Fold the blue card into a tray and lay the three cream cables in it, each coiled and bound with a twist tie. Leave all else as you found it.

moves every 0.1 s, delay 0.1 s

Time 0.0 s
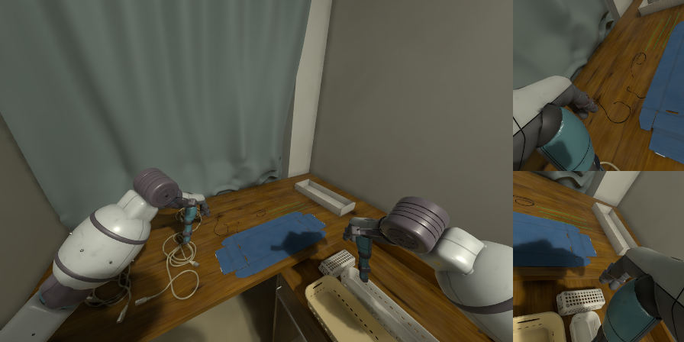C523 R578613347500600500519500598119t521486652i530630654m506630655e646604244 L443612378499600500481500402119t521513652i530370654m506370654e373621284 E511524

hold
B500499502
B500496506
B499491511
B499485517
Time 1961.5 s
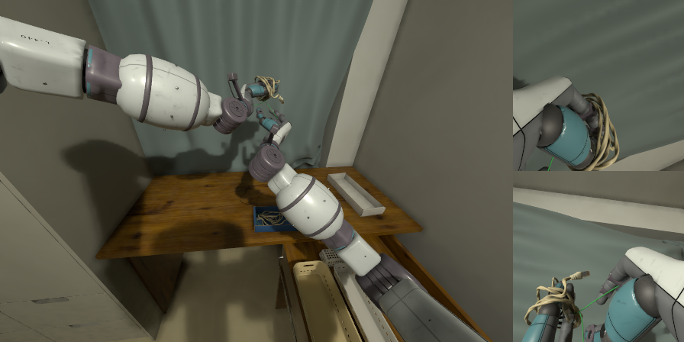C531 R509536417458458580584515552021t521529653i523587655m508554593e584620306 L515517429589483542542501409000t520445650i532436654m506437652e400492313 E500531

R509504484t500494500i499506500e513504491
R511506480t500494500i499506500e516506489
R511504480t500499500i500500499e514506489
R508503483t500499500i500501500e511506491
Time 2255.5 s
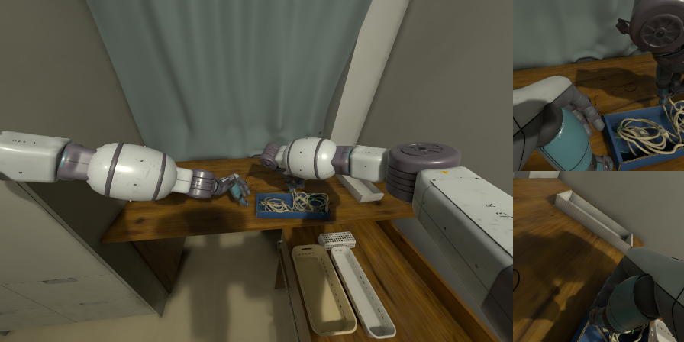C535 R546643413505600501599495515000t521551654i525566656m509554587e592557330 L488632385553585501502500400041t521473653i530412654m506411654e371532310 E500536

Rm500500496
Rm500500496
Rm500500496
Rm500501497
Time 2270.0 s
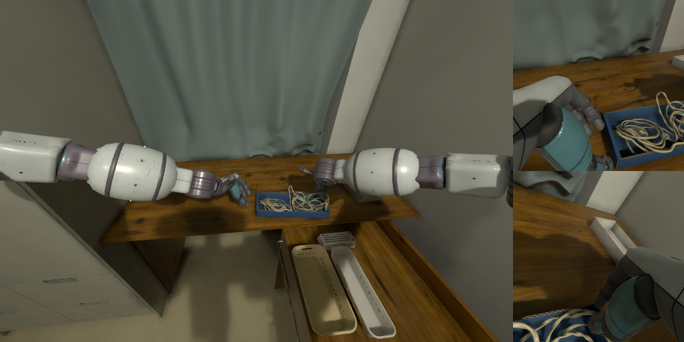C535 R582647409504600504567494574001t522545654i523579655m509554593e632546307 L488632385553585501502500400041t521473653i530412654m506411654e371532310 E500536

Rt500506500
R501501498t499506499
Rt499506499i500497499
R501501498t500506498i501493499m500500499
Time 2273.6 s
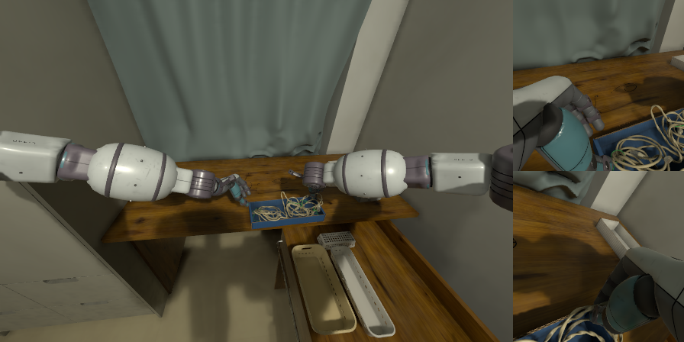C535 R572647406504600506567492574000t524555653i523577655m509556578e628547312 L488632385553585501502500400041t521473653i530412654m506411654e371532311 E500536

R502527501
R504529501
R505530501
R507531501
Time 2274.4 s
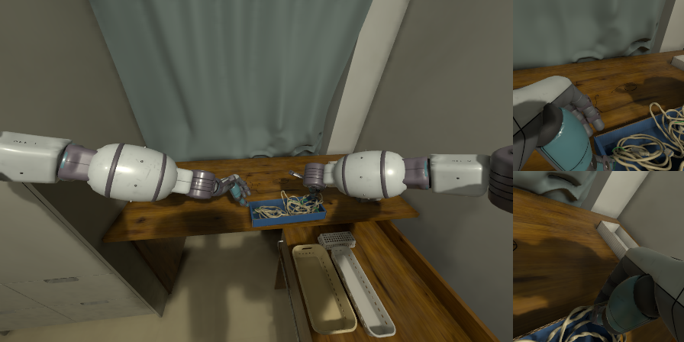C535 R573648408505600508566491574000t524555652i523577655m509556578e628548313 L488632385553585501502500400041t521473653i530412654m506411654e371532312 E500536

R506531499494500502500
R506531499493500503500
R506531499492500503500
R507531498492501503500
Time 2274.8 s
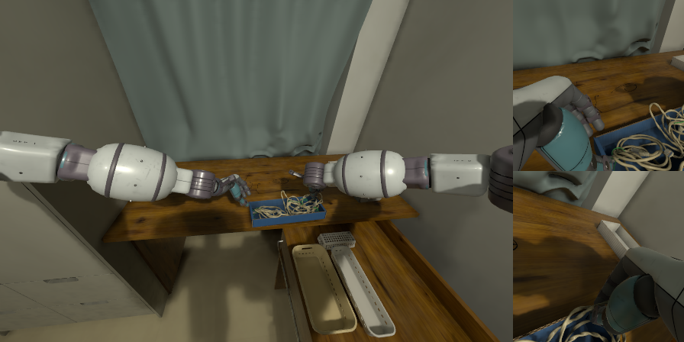C535 R573647408505600507566491574000t524555652i524577655m509556578e628548313 L488632385553585501502500400041t521473653i530412654m506411654e371532312 E500536

R509531498
R512531498
R513531498
R513531498t499506498i502490498
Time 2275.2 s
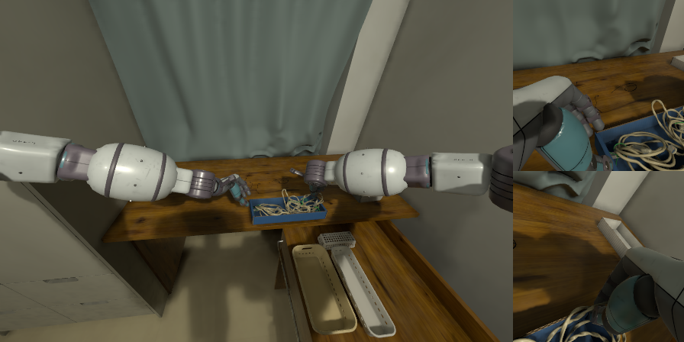C535 R573647408503600505567494574000t524555652i524577655m509556578e629547312 L488632385553585501502500400041t521473653i530412654m506411654e371532312 E500536

R511530499t498503499i501493499m500500503
R509528499495499501500i501494499m500499504
R507525499m500499505
R506520498m500499504
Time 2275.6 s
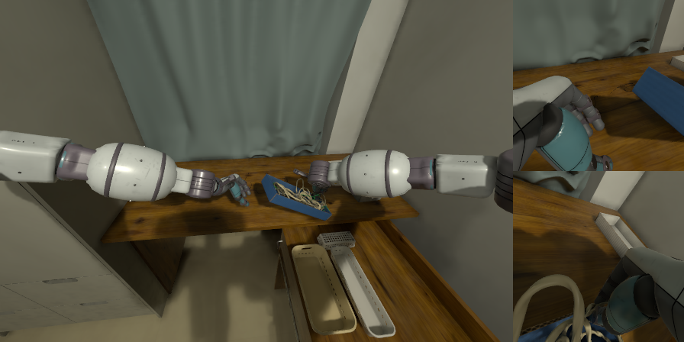C535 R577650407503600502567496574000t522556652i523582656m509555581e629548310 L488631385553585501502500400041t521473653i530412654m506411654e370531311 E500536

hold
hold
hold
hold
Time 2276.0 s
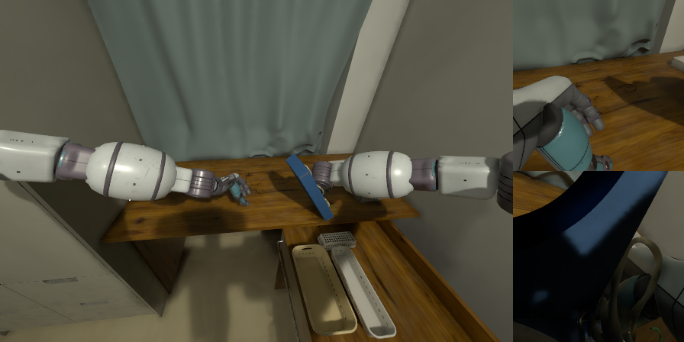C535 R579651407502600501567498574000t522557652i523583656m509554584e630548309 L488631385553585501502500400041t521473653i530412654m506411654e371531311 E500536

Rm500500501
hold
hold
hold
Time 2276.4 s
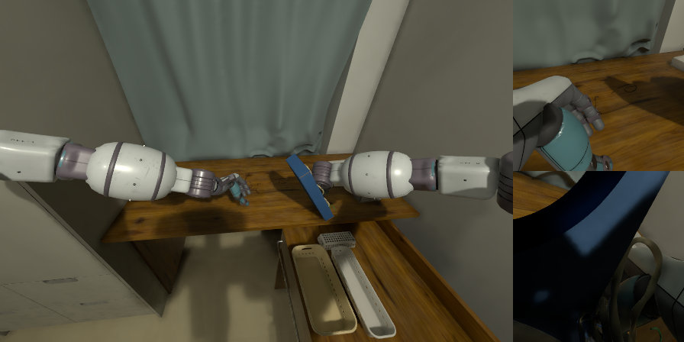C535 R579651407501600501567498575000t522557652i523583656m509554585e630548309 L488631385553585501502500400041t521473653i530412654m506411654e371531310 E500536

hold
hold
hold
hold
hold
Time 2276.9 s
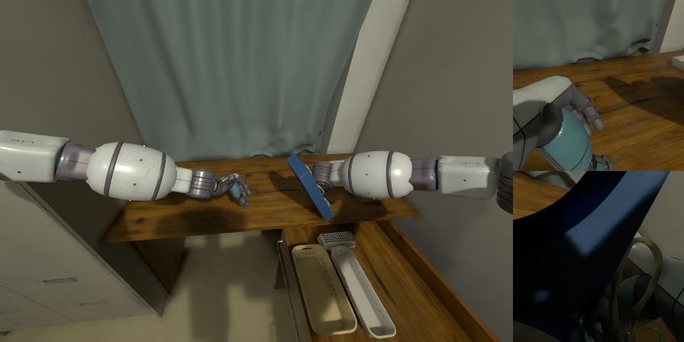C535 R579651407501600501567499575000t522557652i523583656m509554585e630548309 L488631385553585501502500400041t521473653i530412654m506411654e371531311 E500536

hold
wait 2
R501514499 L513498500500499492500
R501513499 L525494498501498485500e490537495
L529493497501497482500e489548493
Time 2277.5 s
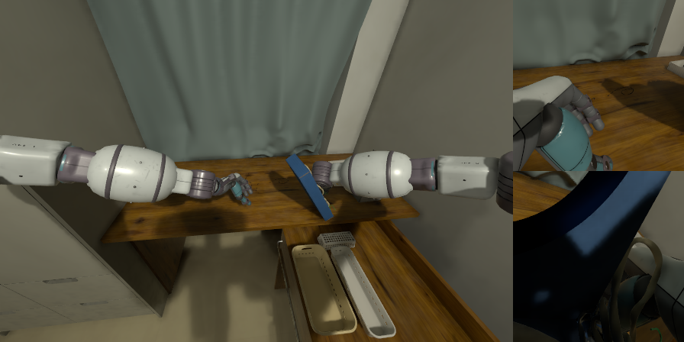C535 R578651407501600501567499575000t522557652i523583656m509554585e630548309 L490630385556583502502500400041t521473653i530412654m506411654e370534310 E500536

R501512499 L530491498502496481500e491551492
R501511499500500500500 L530493497502496481500
L530493497501497481500
R501510499 L527492498501497482500
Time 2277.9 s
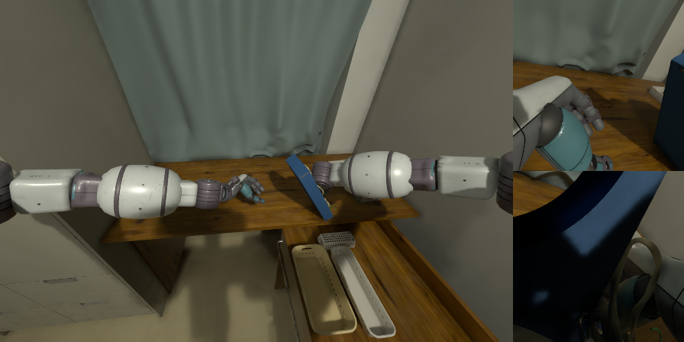C535 R578652407501600501567498575000t522557652i523583656m509554585e630548309 L505625383577564507508501400041t521473653i530412654m506411654e367553308 E500536

L526492499501497484500
L524493499501497486500
R500509499 L523492499501497487500
L521492500501498489500e510542493
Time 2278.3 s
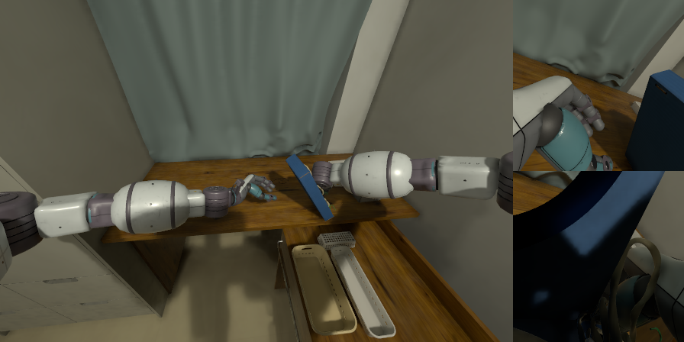C535 R578651407501600501567498574000t522557652i523583656m509554585e630548309 L515621382587548510511500401041t521473653i530412654m506411654e369572305 E500536

L519492501501498491500
R500508500 L515492501501499493500e510529496
L514492501501499495500e509524497
L511492502e508515500
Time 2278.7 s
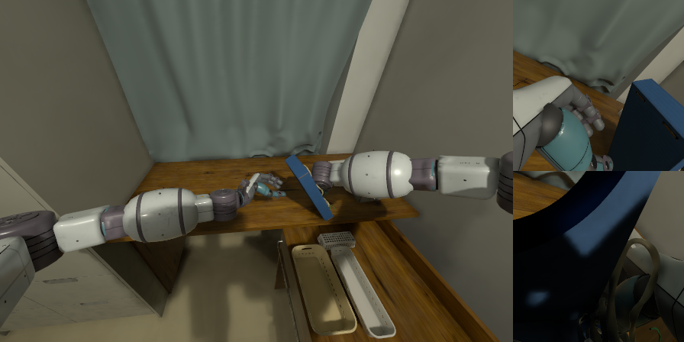C535 R578651407501600501567498574000t522556652i523582656m509554585e630548309 L523615381592536513513500401041t521473653i530412654m506411654e372585304 E500536

L510490503
R501508499 L509491503
L509491503
L509491504
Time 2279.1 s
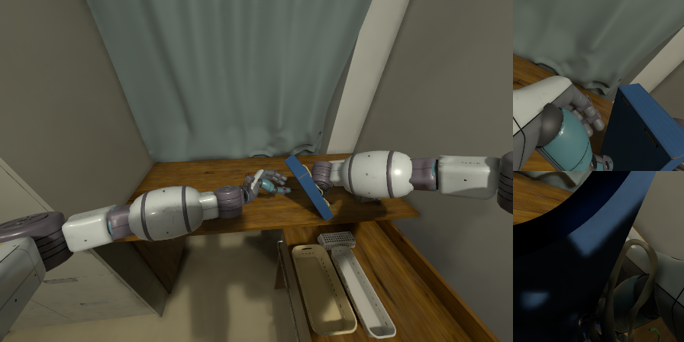C535 R578651406501600501567498574000t522556652i523582656m509554585e630548309 L527611382593535513514500401041t521473653i530412654m506411654e375588305 E500536

L509490503
L509491503
L509491503
R500507499 L508491503e506492507
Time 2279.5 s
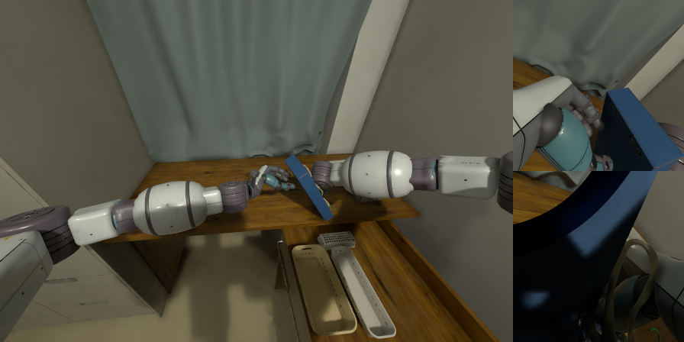C535 R578651406501600501567498574000t522556652i523582656m509554585e630548309 L530607383593535513514501401041t521473653i530412654m506411654e378586308 E500536

L508491503e505492507
Le504495505
R500507499 L503499501
hold
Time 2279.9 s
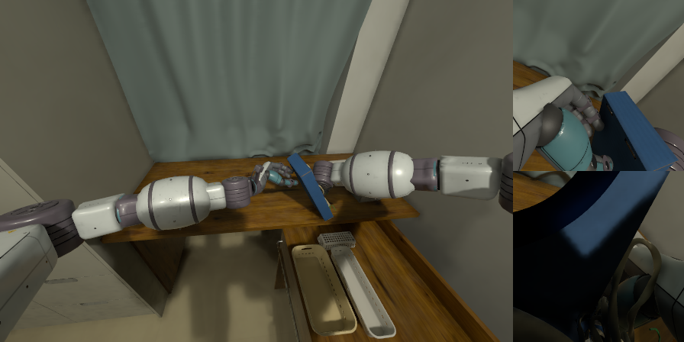C535 R578651406500600501567499574000t522556652i523581656m509554585e631548308 L533603384593535514514500401040t521473653i530412654m506411654e380583310 E500536

Li500499501
hold
Li501499501
hold
R499506499
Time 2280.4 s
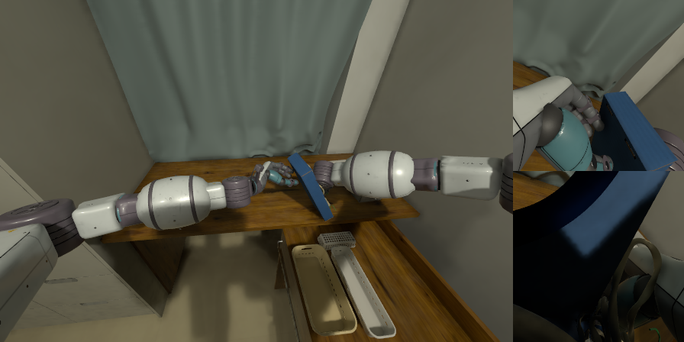C535 R579651406500600501567500574000t522556652i523581656m509554585e631548308 L533603384593535514514500401040t521473653i529412655m506411654e380583311 E500536

R499505499
R499504499
R499503499
R499502499
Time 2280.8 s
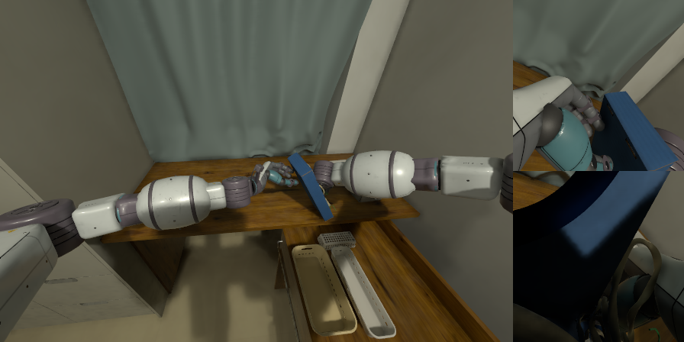C535 R579651406500600501567500574000t522556652i523580656m509554585e631548308 L533603384593535514514500401040t521473653i530412655m506411654e380583310 E500536

R499501499 L500502500
R498501499 L497504499
R498500500 L494506498
R498500500 L492508498i500498499
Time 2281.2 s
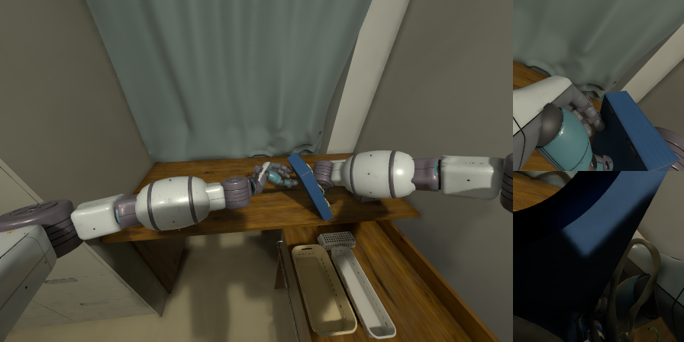C535 R578651406500600501567499574000t523555652i523579655m509554585e631548308 L532604383593535514514501401040t521473653i530412655m506411654e379583310 E500536

R497500499 L491508498
R498500499 L491508498
R498499499 L492508498
L492508498
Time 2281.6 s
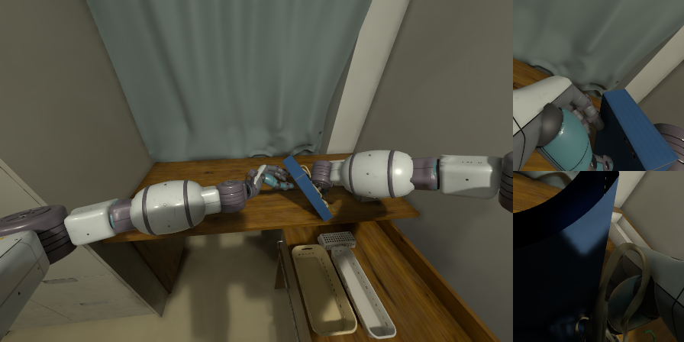C535 R578650406501600501567498574000t523555652i524577655m509554585e631548308 L529607382593535513514501401041t521473653i530411654m506411654e377585307 E500536

R498500500 L492508498
R498500500 L492508499i499500500e494501494
R498499500m500501498 L492508499i499501501e494501494
R498499499 L492508498e494502494
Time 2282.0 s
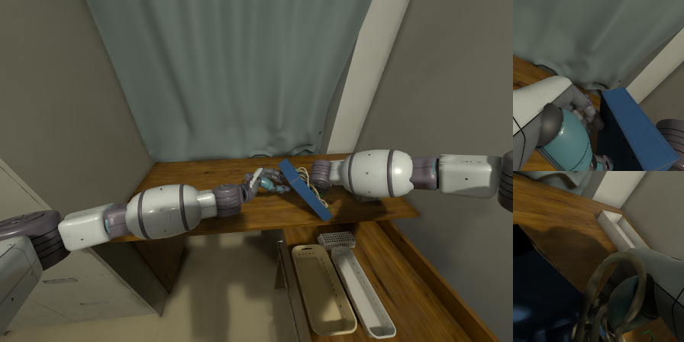C535 R577650406502600501567498575000t522555652i524576655m509554585e630548308 L525610382593535513514501401041t521473653i530411654m506411654e374587304 E500536

Rm500501497 L493509498
R499500499 L493508498
R499499500 L493508498
R498500500 L492509498i501500500
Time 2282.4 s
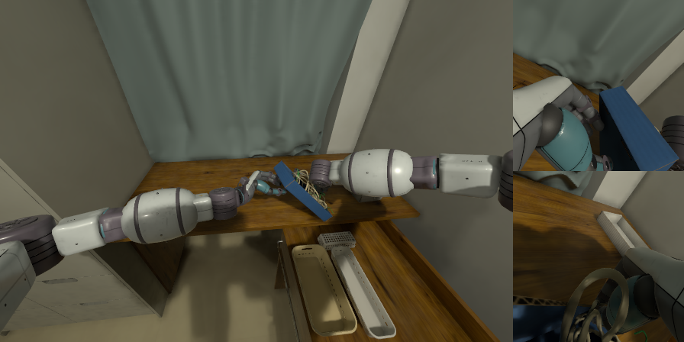C535 R577649405502600501567498575000t522556652i524576655m509555582e630547308 L523612381593535513514501401041t521473653i529412655m506411654e372588302 E500536

R498500499 L493509498
R498500499 L493509499
R499499499 L493509498
R499499500 L493509498
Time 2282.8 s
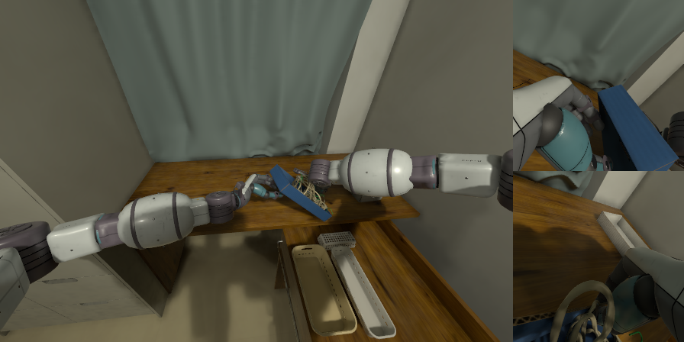C535 R576649405502600501567498575000t522556652i524576655m509555582e630547309 L519616380593535513514500401041t521473653i530412655m506411654e370590299 E500536

R498499500 L493509498
L493509499
R498500499 L494509499e497503495
L494509499e497503495
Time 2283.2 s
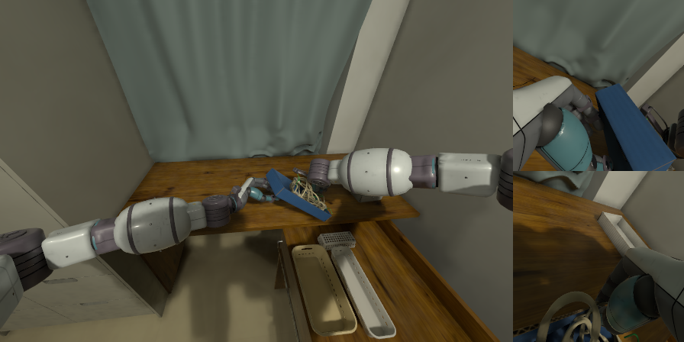C535 R575648405502600501567498575000t522555652i524576655m509555582e630547309 L516620379593535513514500401041t521473653i530412655m506411654e368592296 E500536

R499500500 L494509498i500500499e497504494
R498500500 L494510498e497505494
R498499499m500500499 L494509499e498505494
R498499499 L494510499e498505494
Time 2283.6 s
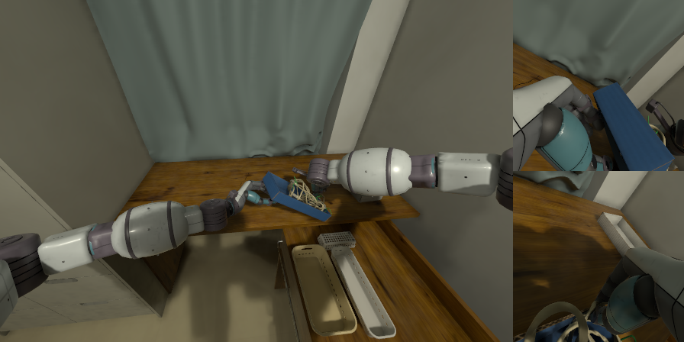C535 R574648405502600501567498575000t522556652i524575655m509555582e630547309 L514623379593535513514500401040t521473653i530412654m506411654e367593294 E500536

L494509499e498505494
R498500500 L495510498e498506494
L495509499e498505494
R499500500 L497506500i500500501e499503497
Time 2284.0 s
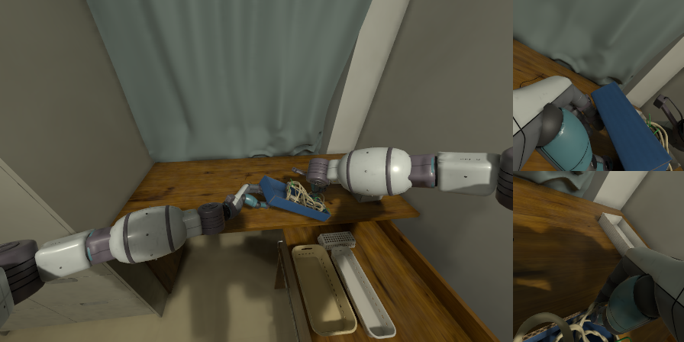C535 R574647405502600501567498575000t522556652i524575655m509555581e629546309 L511628378593535513514500401040t521473653i530412654m506411654e366596291 E500536

Le499501499
hold
hold
hold
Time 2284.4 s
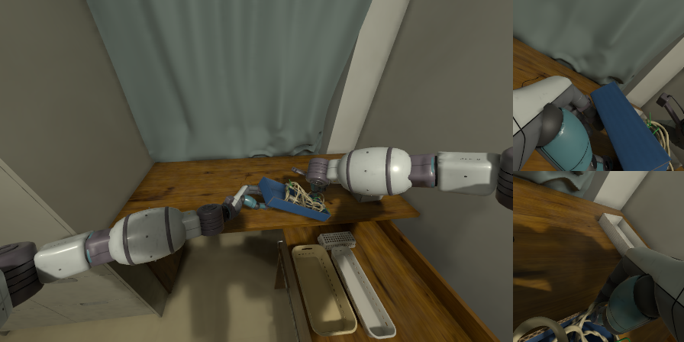C535 R574647405502600501567498575000t522555652i524575655m509555581e629546309 L511629378593535513514500401040t521473653i530412655m506411654e366596290 E500536

hold
R499500499 L497503501500501500500
Rm500500501 L495506503500502501500
R498500500 L494508504
R498500500 L494508504499502502500
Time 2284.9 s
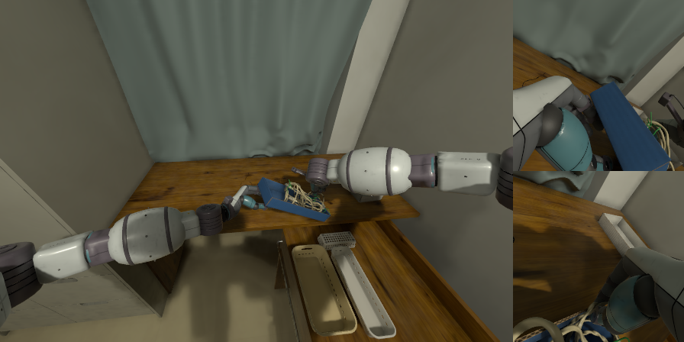C535 R573647405502600501567498575000t522555652i524575655m509555581e629546309 L510630378593535512513500401040t521473653i530412655m506411654e365596290 E500536

R498500499 L494508504499502502500
L493506505500502502500
R498500500 L494508504500502502500
Rm500500499 L493508504500502501500
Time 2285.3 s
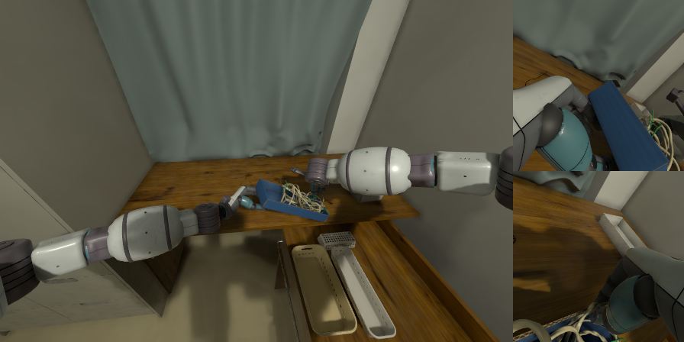C535 R573647405502600501567498575000t522555652i524575655m509555582e629546309 L507633380592537509510500401040t521473653i530412655m506411654e364594291 E500536

R498500500 L494508504500502501500
L494508505500502502500
R498500499 L494507505500502502500
L494508505500502502500i500499499
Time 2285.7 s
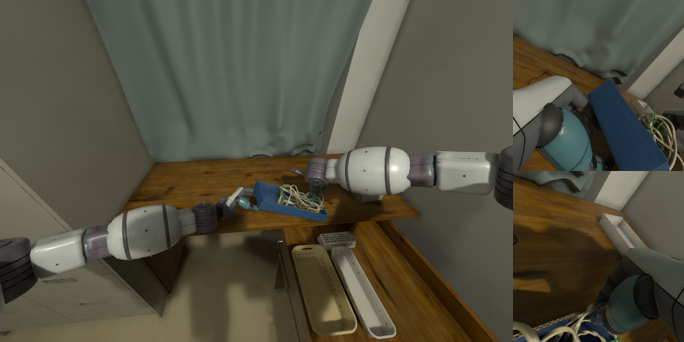C535 R572647405502600501567498575000t522555652i524575655m509555581e629546310 L505636382592539507507500400040t521473653i530412655m506411654e364592291 E500536

R498500499 L494508504500502502500
L494507505500502502500
R498500500 L494508505500502502500
R498500500 L495508505500502502500
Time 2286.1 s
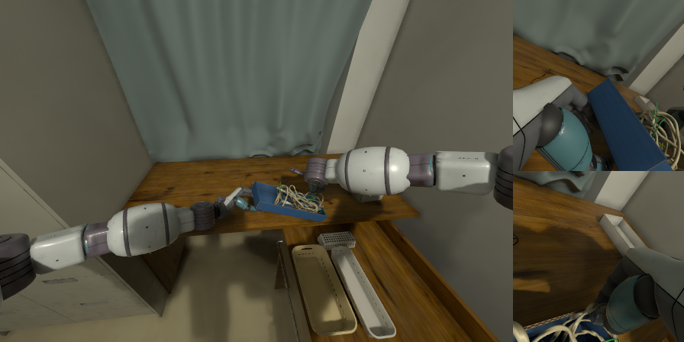C535 R572646404502600501567498575000t522555652i524575655m509555581e629546310 L502640383591542504504500400041t521473653i530411654m506411654e364590292 E500536

R498500500 L495508505500502502500
Rm500500501 L495508505i500500501
R498500499 L495508505500502502500
L495508505500502502500
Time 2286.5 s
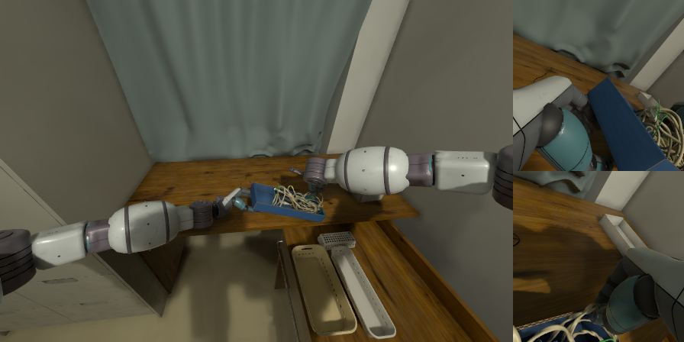C535 R571646404502600501567498575000t522555652i524575655m509555581e628546310 L500643385590543502502500400041t521473653i530411654m506411654e364589293 E500536

R498501500 L496507505500502502500
R498501500 L496510504499502502500i500501500
Rm500500499 L496508505500502502500
R498501500t500504499i501494499 L496508504
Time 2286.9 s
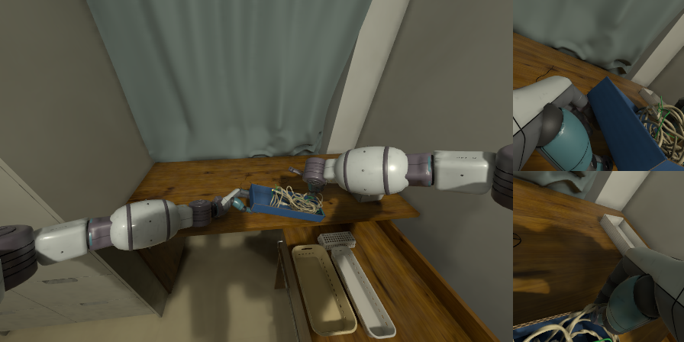C535 R570646404502600501567498575000t522555652i524575655m509555582e628546310 L498647387589546499499500400041t521473653i530411655m506411654e365587295 E500536

Rt500505498i501493498m500500498 L497508503500501502500
R498501499t500506498i501492498 L498509502
Rt500507497i501491497 L498508502500501502500
R498502499t500507497i501491497 L498510500
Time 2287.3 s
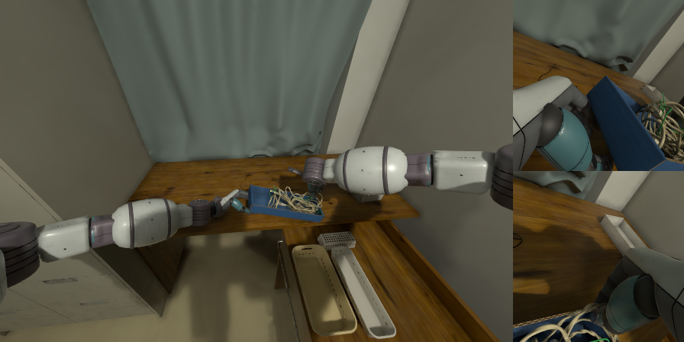C535 R570646404502600501567498575000t522556652i524575655m509555580e628546310 L496650389588548497497500400040t521473653i530412655m506411654e365586297 E500536

Rt500508497i502490497m500500499 L498508500500500502500
R498501499 L498508499
L499504500
hold
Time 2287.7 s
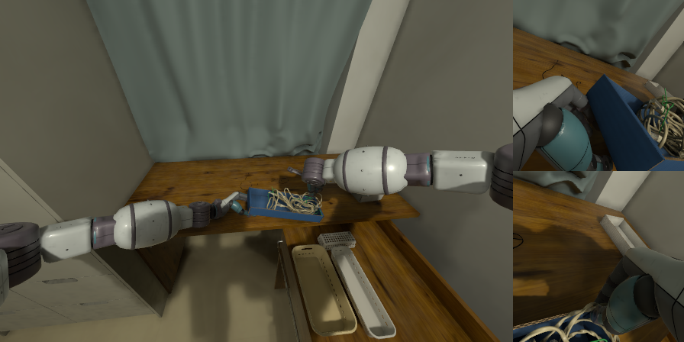C535 R569646404502600501567498575000t522557652i524574654m509555579e628546311 L495654388587549497497500400040t521473653i530412655m506411654e366587297 E500536

hold
Li500499499
R500502500 L500500500
L499500500
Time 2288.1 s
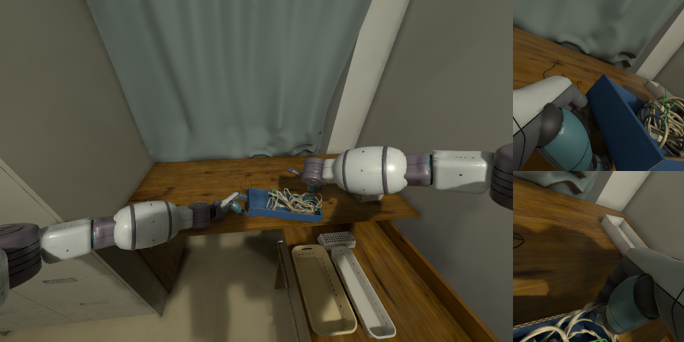C535 R569646404502600501567498575000t523557652i524574654m509555579e628546311 L495655388587549497497500400040t521473653i530412654m506411654e366587297 E500536

L496501500i500499500
R499502500 L494501500
L493500500i500500501
L493500500
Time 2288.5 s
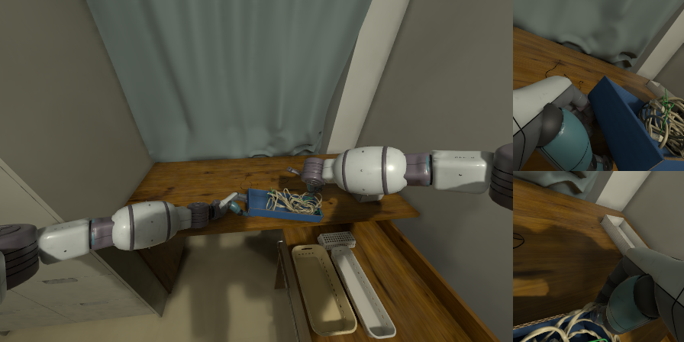C535 R569646404502600501567498575000t522557652i524574654m509555579e628546311 L494655388587550497497500400041t521473653i530411654m506411654e365587296 E500536

L493500500
R499502500 L493501500
L493500500
L493501500
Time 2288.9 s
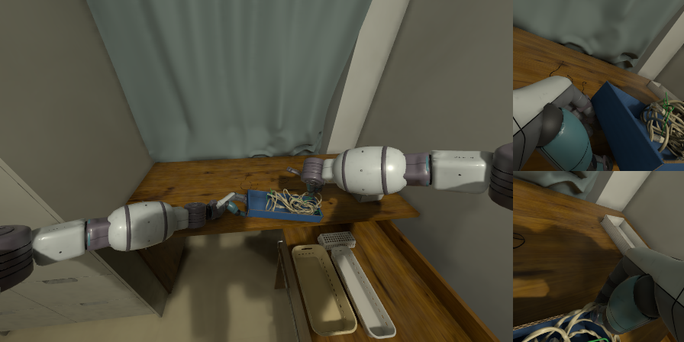C535 R568646404502600501567498575000t522557652i524574654m509555579e627546311 L491655388587550497497500400041t521473653i530411655m506411654e364586295 E500536

L493500500
R499502499 L493501500i500501500
L493500500
L494500500
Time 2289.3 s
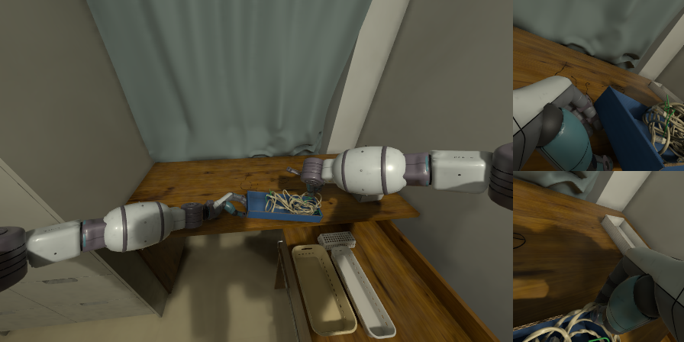C535 R568646404502600501567498575000t522557652i524574654m509555579e627546311 L488655388587550497497500400040t521473653i530412655m506411654e362586293 E500536

L494500500
L495495498500500503500
R500502500 L496486496500499508500i501500500
L498478495501499511500
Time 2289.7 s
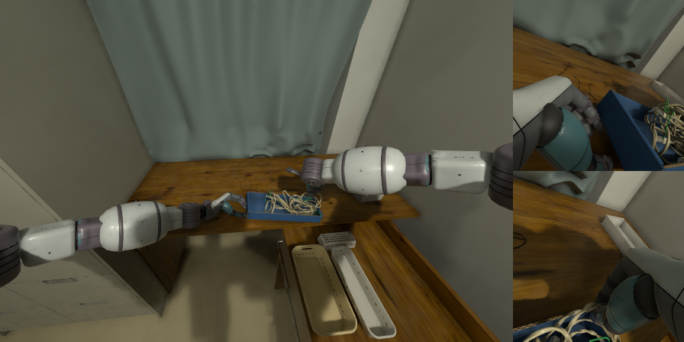C535 R568646403502600501567498575000t522557652i524574654m509555579e627546311 L486655387586551497497499400040t521473653i529412655m505411654e361584293 E500536

L499478494500499512500
L499479493500499513500
L498478494500499513500i500499499
L498478494500499513500
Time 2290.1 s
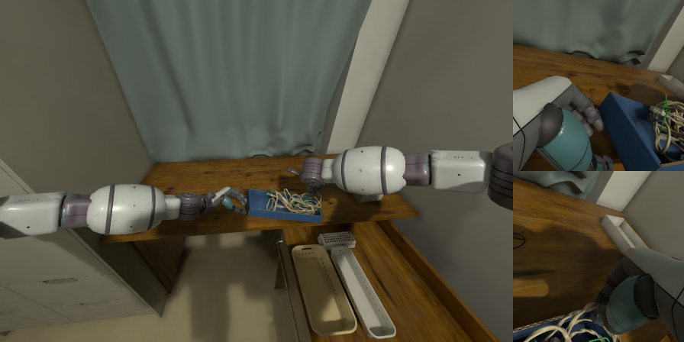C535 R568646404502600501567498575000t522557652i524574654m509555579e627546311 L484645385576566500500500400040t521473653i530412655m506411654e359563299 E500536

L499478494499500513500e513438517
L499477494499500513500e517437516
L499477495500499513500e517443512
L499482496500499511500i500500501e514460508
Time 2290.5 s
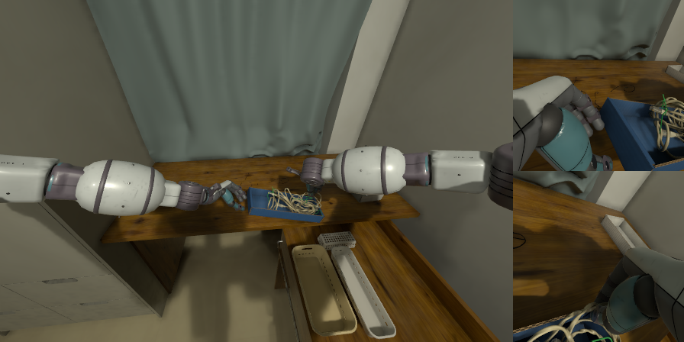C535 R568646404502600501567498575000t522557652i524574654m509555579e627546311 L483636383563577501501500400041t521473653i530411654m506411654e363540305 E500536

hold
Rt500504499i500494498m500501499
Rt500505498i501493498
Rt500506498i501491498 L500499501
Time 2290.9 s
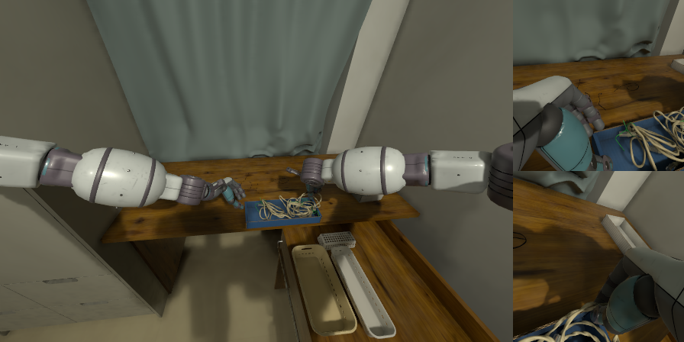C535 R568646404502600501566498575000t522556652i524574654m509556579e627546311 L482633382557582501502500400041t521473653i530411655m506411654e366530306 E500536

Rt500508497i501490497
hold
L501500500
hold
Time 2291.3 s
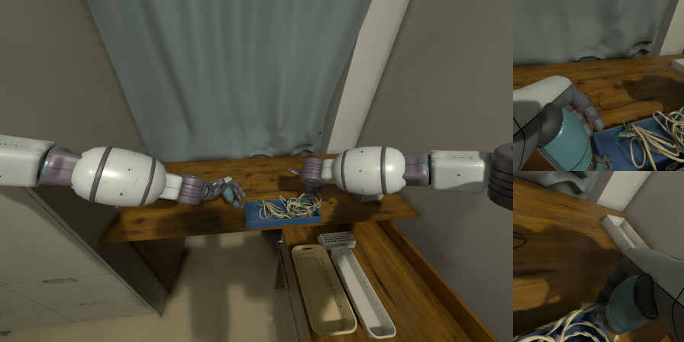C535 R568646404502600501566498575000t522556652i524573654m509556578e627546311 L482633382557582501502500400041t521473653i530411655m506411654e366530306 E500536

hold
hold
hold
hold
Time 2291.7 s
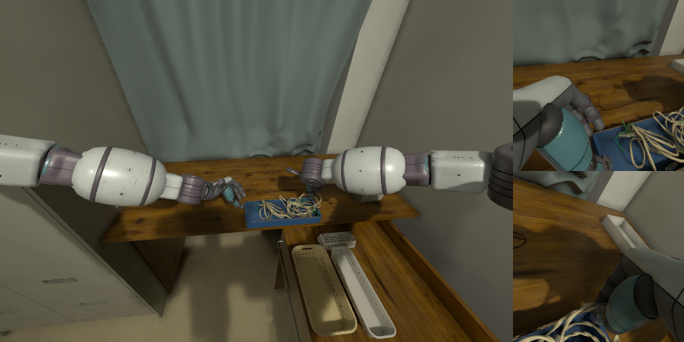C535 R568646404502600501566498575000t522556652i524573654m509556578e627546311 L482633382557582501502500400041t521473653i530411655m506411654e367530306 E500536

R500499500
R500497500
R501495500t500506498i501493498
R501494500t500503499i501496499
R500494500t500502499i501497499m500499501 L500500499
